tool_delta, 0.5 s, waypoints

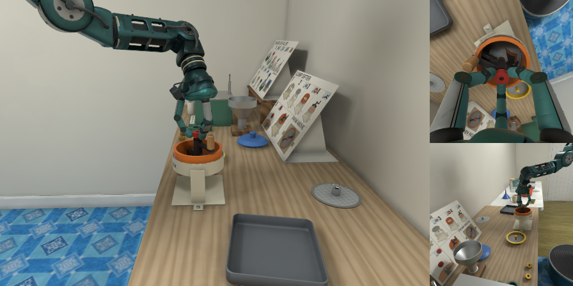R -45 238 689, 0 100 0, -53 0 85, 22, tips 0 -20 152, 18 10 152, -14 8 151. Base. Camera 412, 0 36 93, 100 0 0

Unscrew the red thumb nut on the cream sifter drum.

R500500499500500377485t500515493i481488488m516491490 B500500500
